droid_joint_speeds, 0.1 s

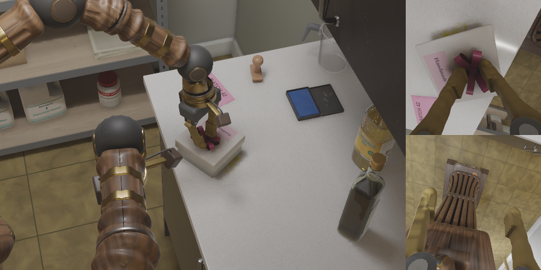R joints 129 18 74 107 124 78 -99, 364 -23 279, 0 0 -100, 0 -100 0, 100. L joints 118 16 14 73 -18 -41 -51, 584 262 74, 9 -12 -99, -83 -56 -1, 19. Torso joints 365. Camera 294 -599 1227, 20 59 -78, 96 -29 2

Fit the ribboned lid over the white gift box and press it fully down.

[0.01, 0.00, 0.00, 0.01, 0.00, 0.00, 0.01, 0.00, 0.02, 0.00, -0.01, 0.03, 0.00, 0.01, 0.00, 0.89, 0.000]
